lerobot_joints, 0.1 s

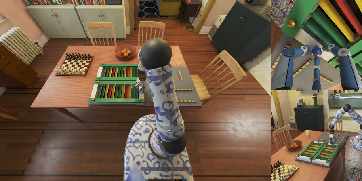R joints -27 35 -15 115 16 32 -11, 467 100 85, 1 -1 -100, 98 20 0, 39, tips 0 -27 147, 24 14 146, -24 14 146. Torso joints 523. Base. Head 0 57. Camera 10 151 783, 54 0 -84, 0 -100 0
{"j1.pos": -26.8, "j2.pos": 34.7, "j3.pos": -15.4, "j4.pos": 114.6, "j5.pos": 15.6, "j6.pos": 32.4, "j7.pos": -10.6, "grip.pos": 27, "thumb_x.pos": 0.0, "thumb_y.pos": -27.4, "thumb_z.pos": 146.6, "index_x.pos": 23.7, "index_y.pos": 13.6, "index_z.pos": 146.3, "middle_x.pos": -24.1, "middle_y.pos": 13.8, "middle_z.pos": 146.3, "t1.pos": 522.5, "forward.pos": 0.0, "left.pos": 0.0, "turn_left.pos": 0.0, "pan.pos": -0.1, "tilt.pos": 57.4}

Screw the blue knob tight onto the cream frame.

{"j1.pos": -20.8, "j2.pos": 34.0, "j3.pos": -8.2, "j4.pos": 114.7, "j5.pos": 8.3, "j6.pos": 31.5, "j7.pos": -31.0, "grip.pos": 28, "thumb_x.pos": 0.0, "thumb_y.pos": -28.2, "thumb_z.pos": 146.0, "index_x.pos": 23.6, "index_y.pos": 13.2, "index_z.pos": 146.2, "middle_x.pos": -24.2, "middle_y.pos": 13.8, "middle_z.pos": 146.2, "t1.pos": 522.5, "forward.pos": 0.2, "left.pos": 0.1, "turn_left.pos": 0.0, "pan.pos": -0.1, "tilt.pos": 57.3}
